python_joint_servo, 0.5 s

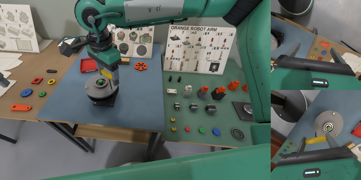R joints 113 14 -94 105 -68 85 -40, 457 46 187, 0 0 -100, 77 64 1, 71. L joints 108 77 -79 120 108 -112 47, 420 401 235, 0 0 -100, 0 100 0, 110. Torso joints 505. Base. Camera 130 -8 491, 63 -9 -77, -14 -99 0
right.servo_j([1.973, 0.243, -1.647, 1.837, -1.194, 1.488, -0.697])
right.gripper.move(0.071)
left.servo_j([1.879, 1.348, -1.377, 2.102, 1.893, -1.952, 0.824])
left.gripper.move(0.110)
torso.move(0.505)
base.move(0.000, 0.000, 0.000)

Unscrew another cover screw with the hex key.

right.servo_j([1.864, 0.243, -1.537, 1.842, -1.278, 1.598, -1.836])
right.gripper.move(0.061)
left.servo_j([1.878, 1.349, -1.377, 2.103, 1.892, -1.950, 0.824])
torso.move(0.506)
